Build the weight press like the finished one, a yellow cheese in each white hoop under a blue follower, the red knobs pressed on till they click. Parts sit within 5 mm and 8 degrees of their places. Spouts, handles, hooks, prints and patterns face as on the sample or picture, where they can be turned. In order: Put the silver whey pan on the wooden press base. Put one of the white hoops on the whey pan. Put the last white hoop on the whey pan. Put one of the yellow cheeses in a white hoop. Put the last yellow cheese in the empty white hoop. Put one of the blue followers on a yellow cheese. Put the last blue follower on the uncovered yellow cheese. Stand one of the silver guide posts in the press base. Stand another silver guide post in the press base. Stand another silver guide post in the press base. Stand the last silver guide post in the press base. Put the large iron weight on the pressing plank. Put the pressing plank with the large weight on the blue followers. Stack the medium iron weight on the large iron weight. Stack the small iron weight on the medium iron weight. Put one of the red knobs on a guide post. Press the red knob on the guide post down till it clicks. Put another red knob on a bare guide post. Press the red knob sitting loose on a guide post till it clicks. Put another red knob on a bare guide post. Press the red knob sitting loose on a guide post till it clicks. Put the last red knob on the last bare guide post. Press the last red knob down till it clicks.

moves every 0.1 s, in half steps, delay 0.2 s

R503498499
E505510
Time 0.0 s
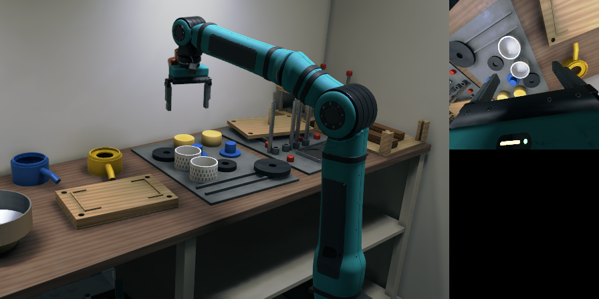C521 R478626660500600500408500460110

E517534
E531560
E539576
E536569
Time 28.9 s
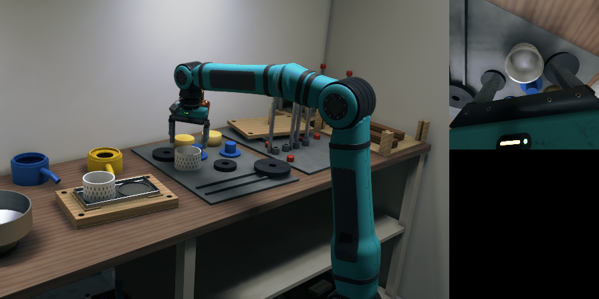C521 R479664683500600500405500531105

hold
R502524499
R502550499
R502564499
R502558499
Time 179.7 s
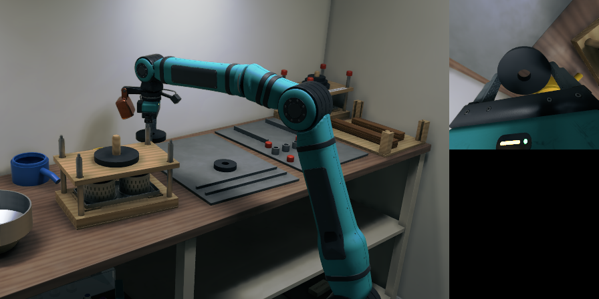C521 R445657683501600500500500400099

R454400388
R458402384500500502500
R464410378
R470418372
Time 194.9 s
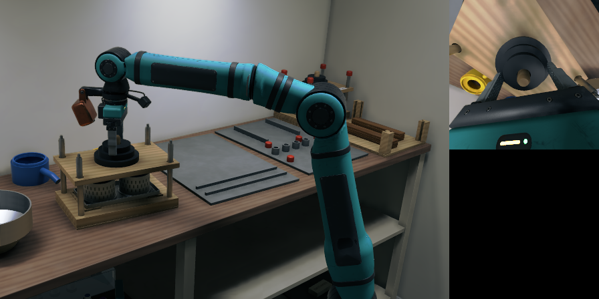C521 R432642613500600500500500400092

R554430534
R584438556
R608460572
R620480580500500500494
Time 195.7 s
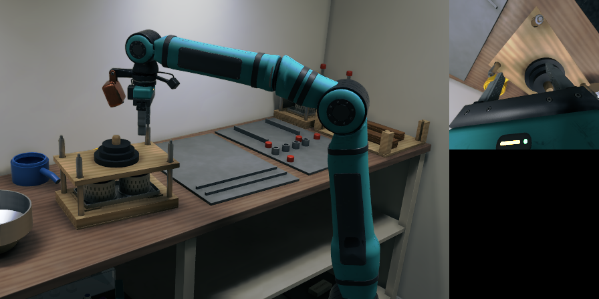C521 R454632628500600500500500400080

R624532584
R624534584502500500495
R624534584
R624534584502500498494
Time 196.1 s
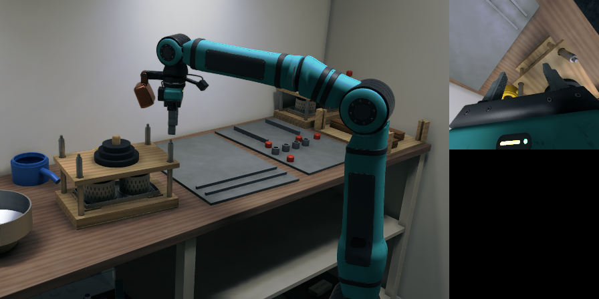C521 R474637642500600499500499400069

R624532584
R624534584500500498495
R624534584
R624534584502500500494
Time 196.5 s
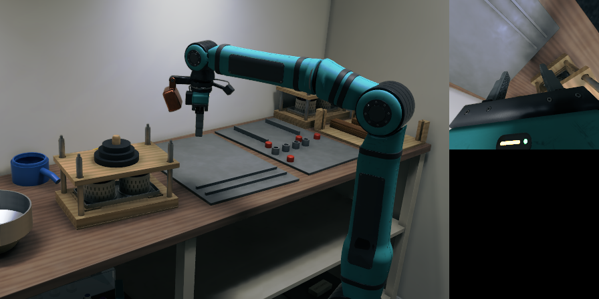C521 R493643656500600500500500400058

R626534584
R624534584502500500495
R624534584
R624534584500500498497
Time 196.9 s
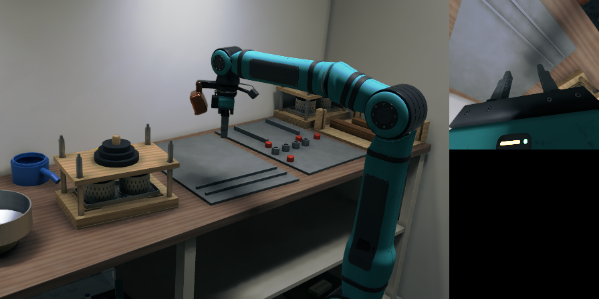C521 R512648669500600500500500400047

R624536584
R622538584
R622540584
R622542584
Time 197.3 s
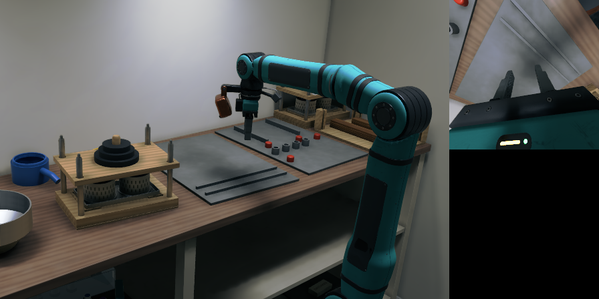C521 R531654682500600499500499400044

R622546584
R620548582
R614550578
R604554572
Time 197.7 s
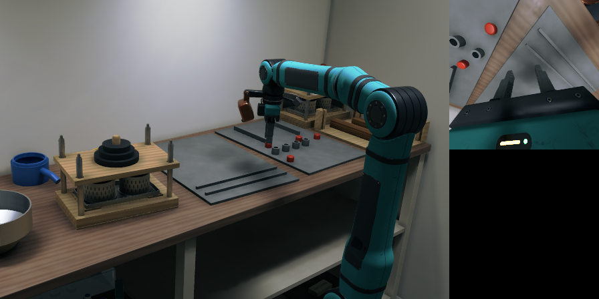C521 R550661696500600499500499400044

R580552556
R556546538
R532534522
R514524510
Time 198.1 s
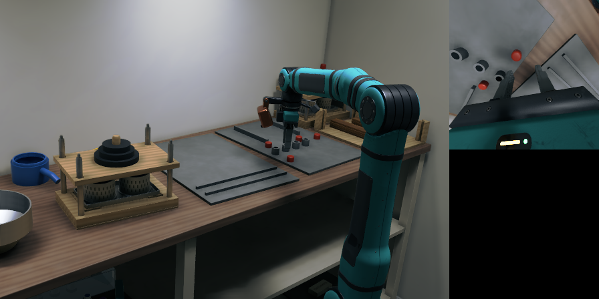C521 R566670706500600499500499400044

R506514504
hold
hold
R500500498
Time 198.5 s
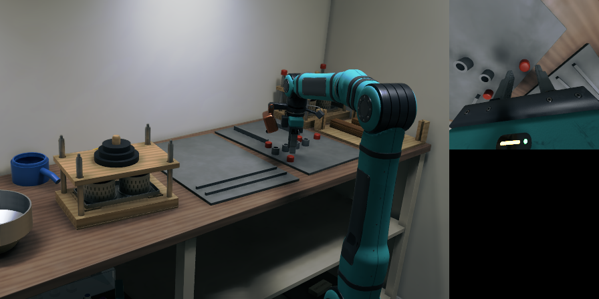C521 R569674708500600500500500400044

hold
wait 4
R498498496
hold
hold
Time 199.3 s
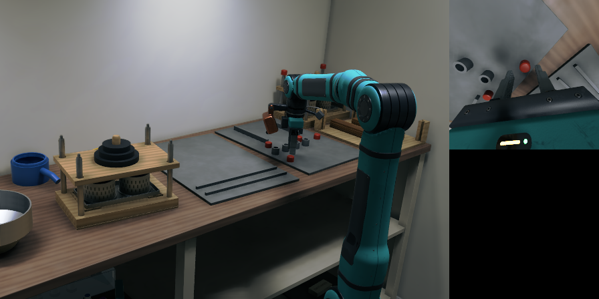C521 R569674708500600500500500400044

hold
hold
R500520498
R500540498
R500550498
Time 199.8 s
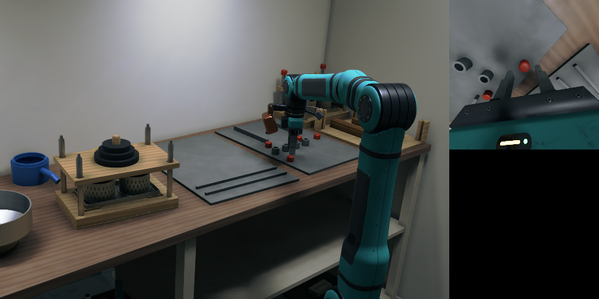C521 R568674708500600500500500400044

R500544498
R502528496
hold
hold
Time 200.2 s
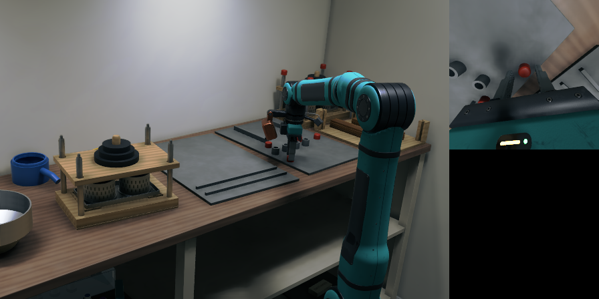C521 R568682708500600500500500400044

R500500498502500500460
R500498498502500500460
R500498498500500500460
hold
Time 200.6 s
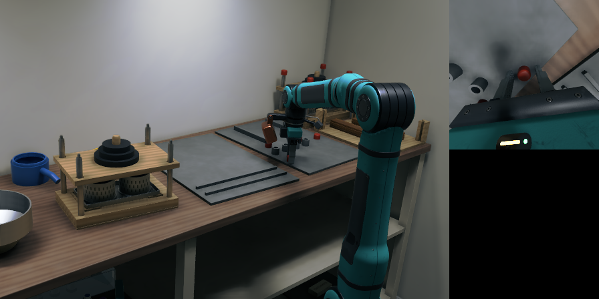C521 R568683708500600500500500400029

hold
hold
R490470490
R478446480
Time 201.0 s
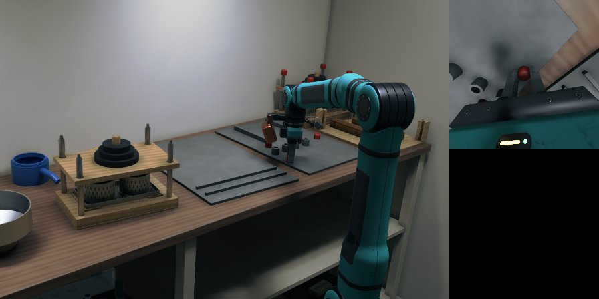C521 R568683708500600500500500400024

R450426458
R426426436
R406432420
R398438412
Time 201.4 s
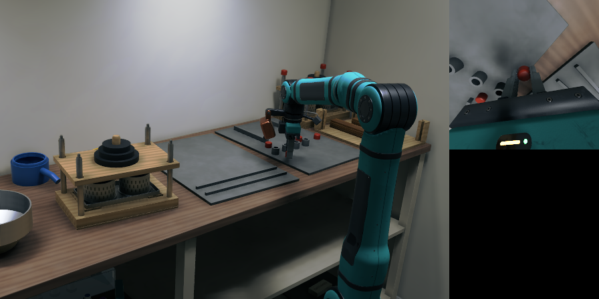C521 R564675704500600500500500400024

R394442408500500502500
R392446408
R392448406
R390450406
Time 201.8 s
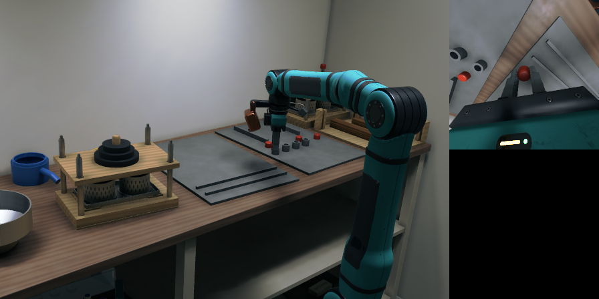C521 R548666691501600500500500400024

R390450404
R390450404
R390450404
R390450406
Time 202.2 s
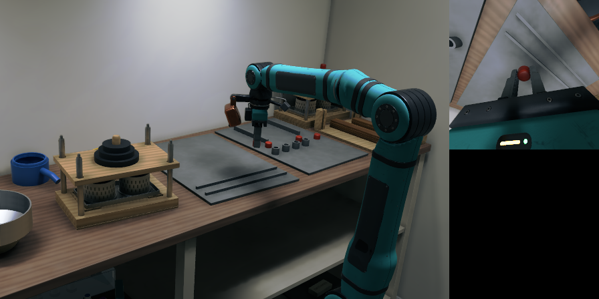C521 R531658677501600501500501400024

R390450406
R390450406
R390450406
R390450404
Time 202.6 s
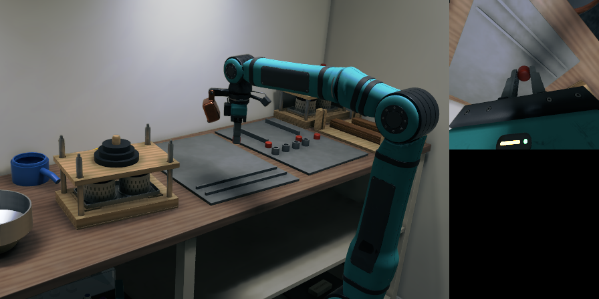C521 R513651662501600501500501400024

R390450404
R390452404
R390452406
R390450406
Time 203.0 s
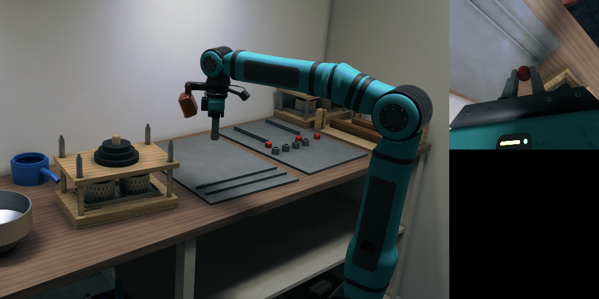C521 R496643647500600501500501400024

R390450406
R390452406
R388456404
R388464404
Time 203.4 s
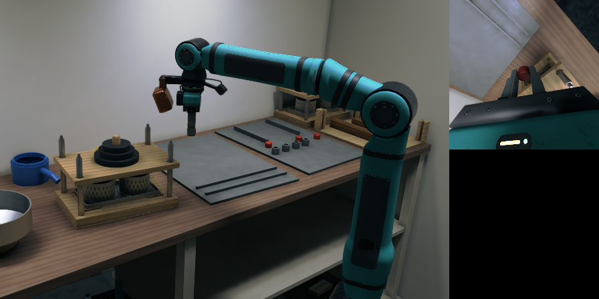C521 R478635633500600501500501400024

R386472402
R386480402
R386486400
R386488400
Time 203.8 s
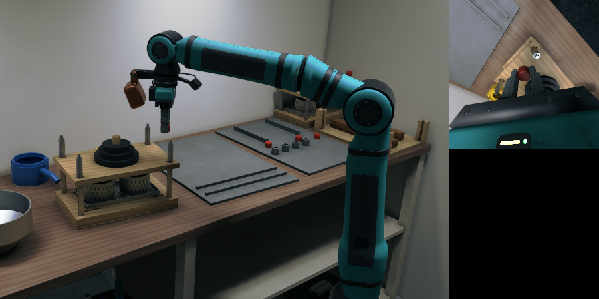C521 R460630618500600501500501400024

R386488400
R386490402
R386490402
R388490402
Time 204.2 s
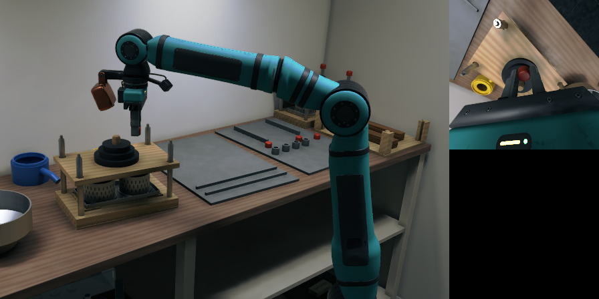C521 R442628602500600501500501400024

R392492404
R400496412
R422506430
R446512450
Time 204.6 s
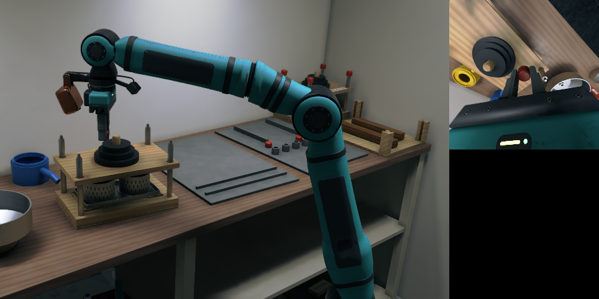C521 R424627587500600500500500400024

R470516470
R488514486
R496512494
hold
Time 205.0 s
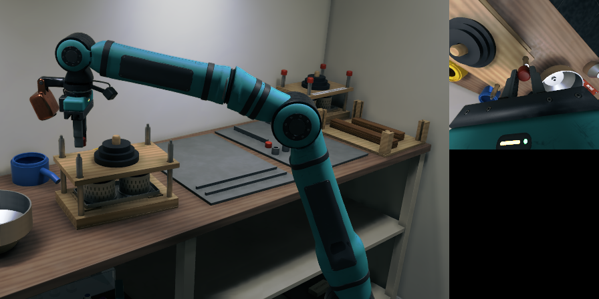C521 R415629580500600500500500400024

hold
hold
hold
hold
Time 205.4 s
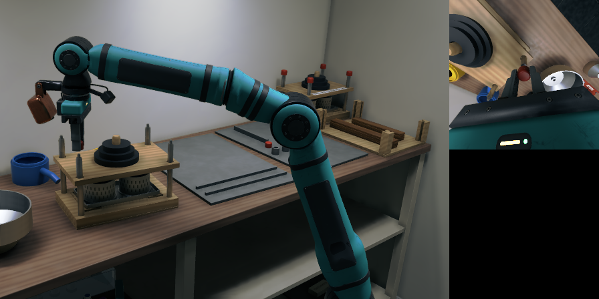C521 R414631579500600500500500400024

hold
R506496500
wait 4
R502510500
R502524500
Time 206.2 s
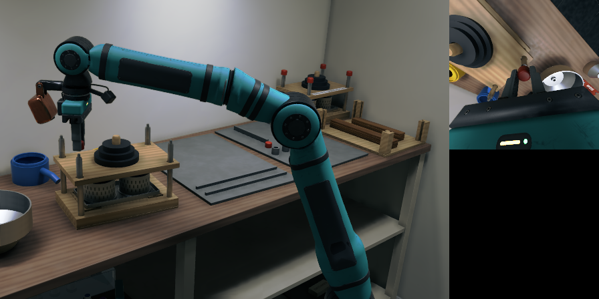C521 R414631579500600500500500400024

R502532500
R502528500
R502518498
hold
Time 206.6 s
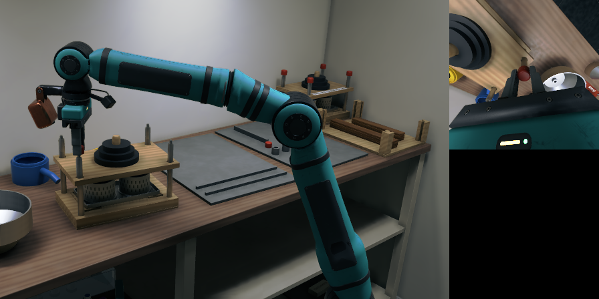C521 R414635580500600500500500400024

hold
R504498500
hold
hold
R502496498500500500510
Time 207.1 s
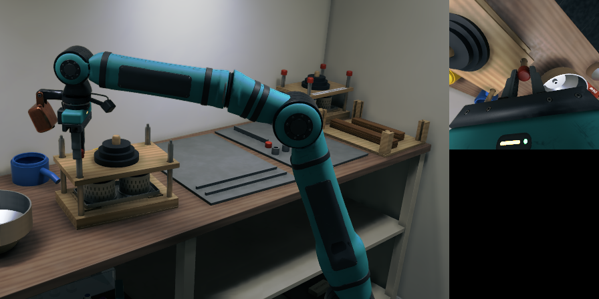C521 R414636580500600500500500400024

R502496498500500500509
R502494498
R504480498
R504466500
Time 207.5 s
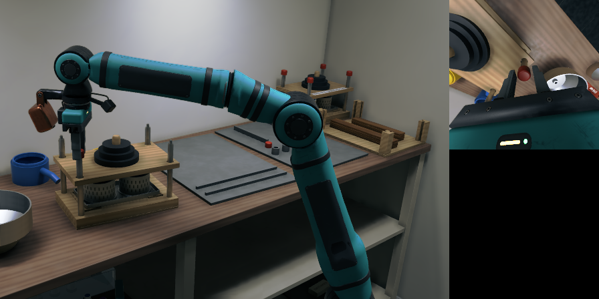C521 R414636580500600500500500400033

R504462500
R502468500
R502480498
hold
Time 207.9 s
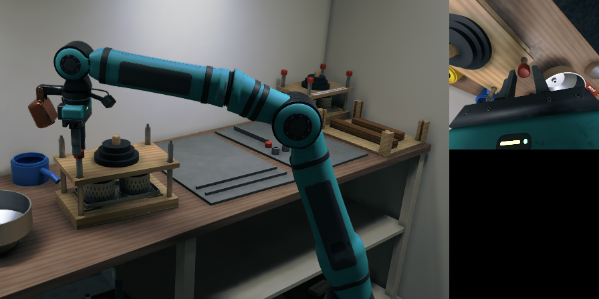C521 R414632580500600500500500400033

hold
R504496500500500500467
R504496500
hold
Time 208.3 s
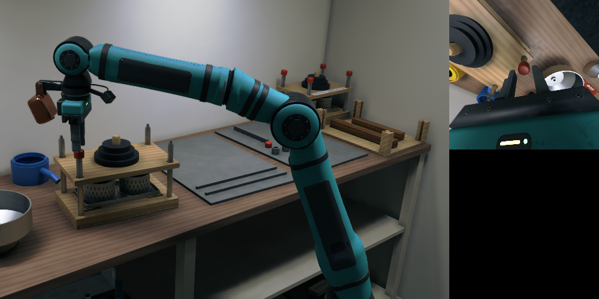C521 R414631580500600500500500400032

hold
R502498498
R502504498
R502510498
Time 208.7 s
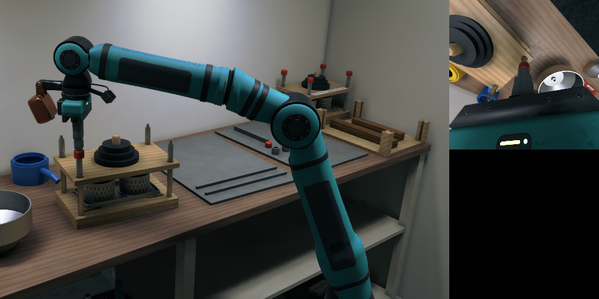C521 R414630580500600500500500400000

R502510498
hold
hold
R502502500
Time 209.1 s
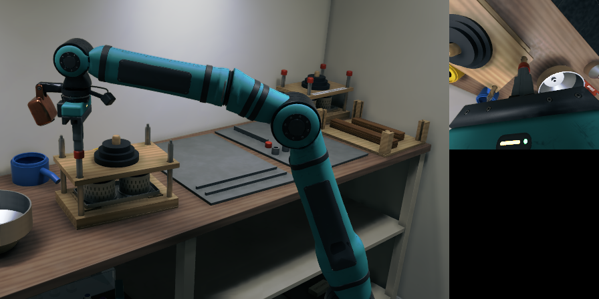C521 R414632580500600500500500400000

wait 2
R500512500
R500524500
R498534500
R498540500
R496542500
R496540500
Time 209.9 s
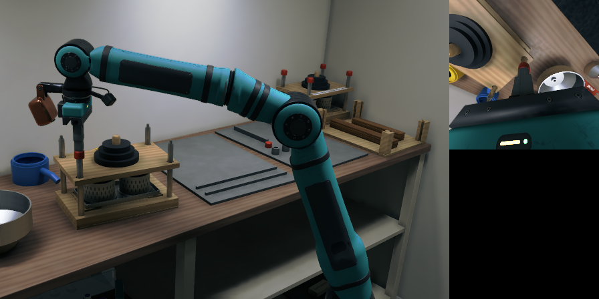C521 R414632580499600500500500400000

R498530498
R500520498
R502510498
R502502500
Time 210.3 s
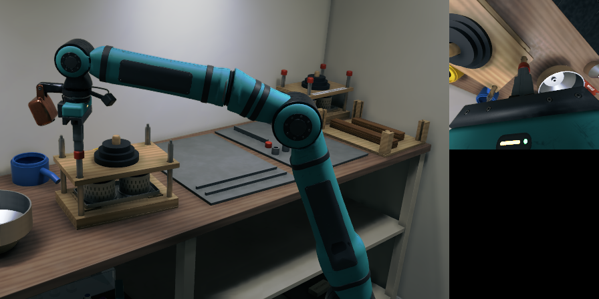C521 R414632580500600500500500400000

R504502500
hold
hold
hold
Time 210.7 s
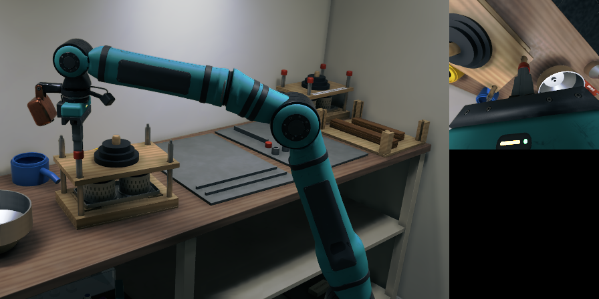C521 R414632580500600500500500400000

hold
R514482512
R526466528500502500500
R552462558500506502500
R576470582500510502500
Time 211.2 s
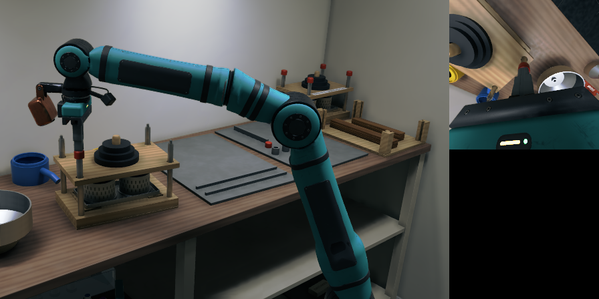C521 R415631580500600500500500400000

R591484599500514500500
R597494608502514500510
R597504610502514500506
R597508610502514500500
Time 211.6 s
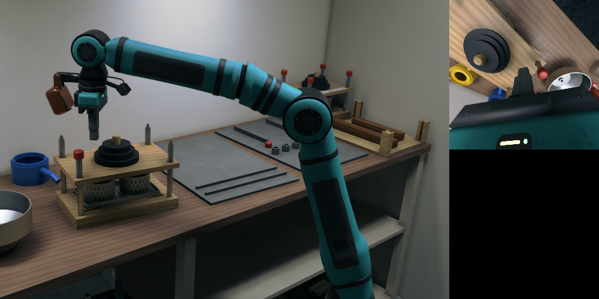C521 R426627593500600500494500400000

R600514610500514500506
R598518611500514500508
R598520611500514500500
R599522611502514500504
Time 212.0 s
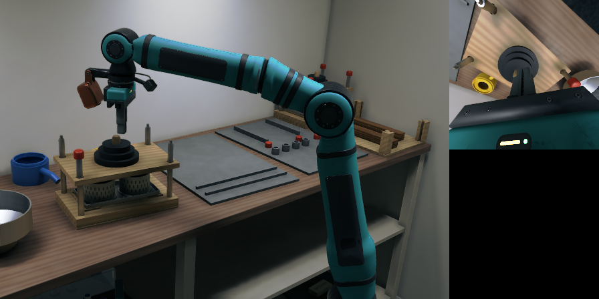C521 R441629611500600500487500401010

R597522610502514500500
R597522610502514500504
R598522611502514500500
R598522609502514500504
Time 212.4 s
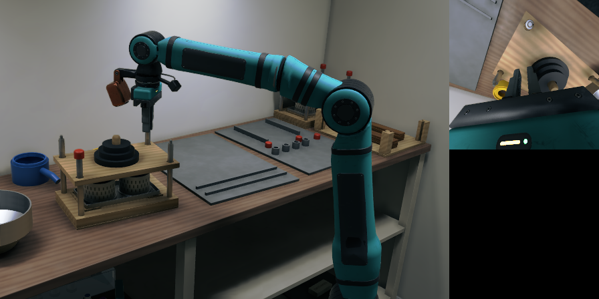C521 R456633629500600500479500402018

R597524610502514500500
R597524609502514499504
R598526609500514500500
R597526611500514500504
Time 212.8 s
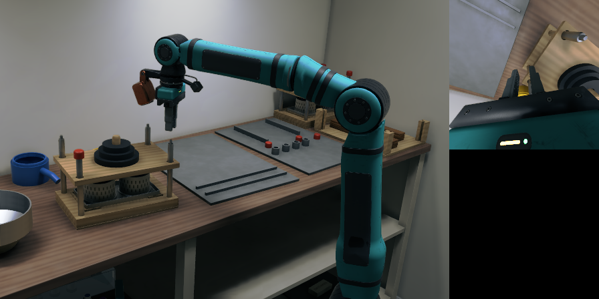C521 R471637646500600500472500404026

R598526611502512499500
R598526610502512499504
R596528610502514499500
R597530611502514499504
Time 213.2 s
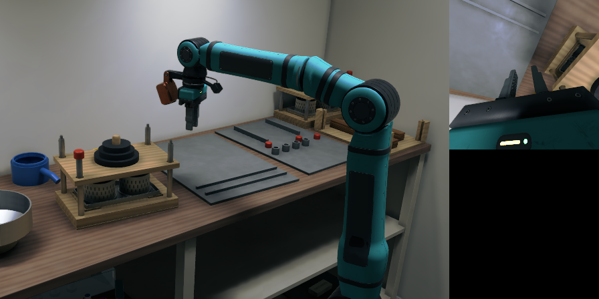C521 R486642664500600500464499407034

R595532610502514499500
R596532611502514499504
R596532610502514499500
R597532609502514499500
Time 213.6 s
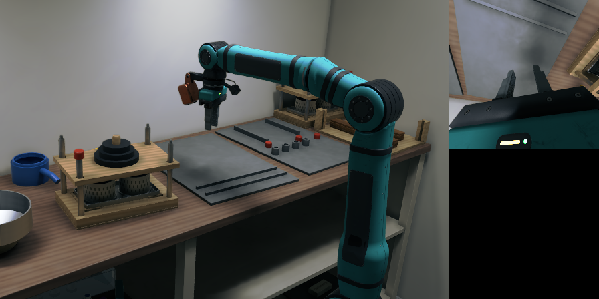C521 R501647681500600500457500409042

R595534609502514499500
R594534609500512500500
R595536610500512500500
R594536610502512499503
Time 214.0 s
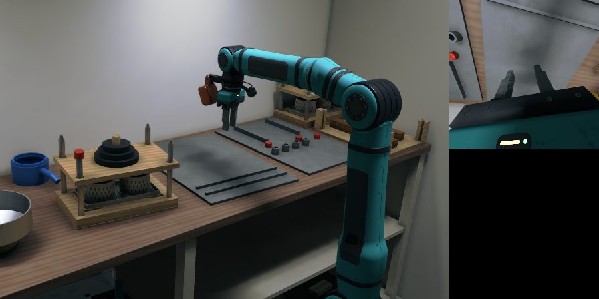C521 R516653698500600500451500413042

R594538609502514499500
R594540609502514499500
R594542608502514499500
R592544607502514499500
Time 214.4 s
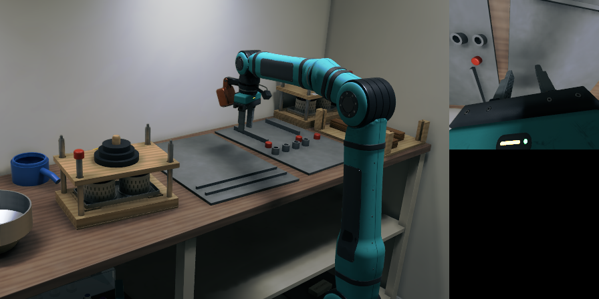C521 R530659716499600500445499417045

R588548600502512499500
R579548591502510499500
R562546571502508499500
R543540548502506499500
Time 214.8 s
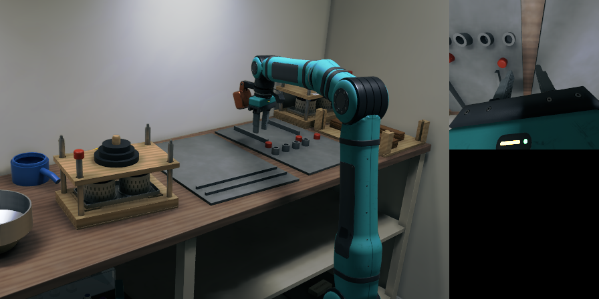C521 R544666732499600500439500421045

R523532525
R512524511
hold
hold
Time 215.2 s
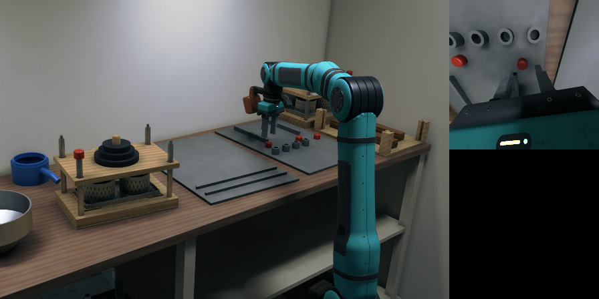C521 R551673740500600500436500423045

R499500498500500500500
hold
hold
hold
hold
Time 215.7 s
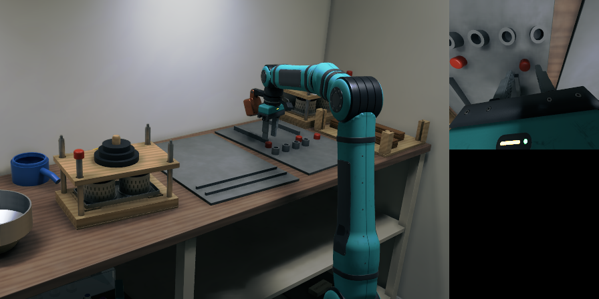C521 R551674741500600500436500423045

R497498497
hold
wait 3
R502520496
R503540495
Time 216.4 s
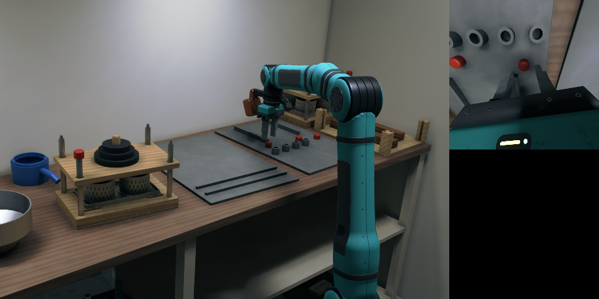C521 R551674741500600500436500423045

R503550495
R502546496
R500530497
hold
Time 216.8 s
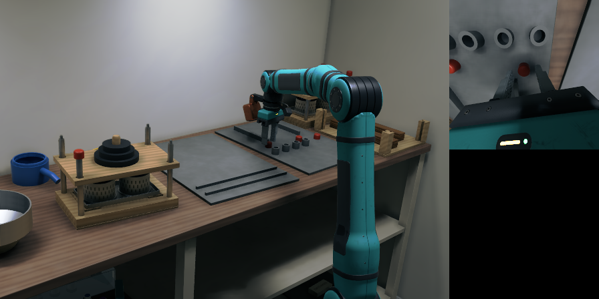C521 R551681740500600500436500423045

hold
R502500499500500500460
R502498499500500500460
R502498499500500500464
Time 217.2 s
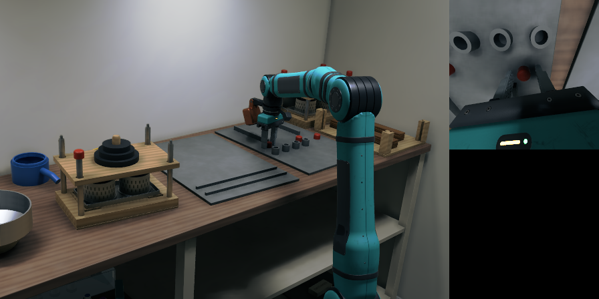C521 R551683740500600500436500423036

hold
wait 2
R490470491
R478444479
R449426457
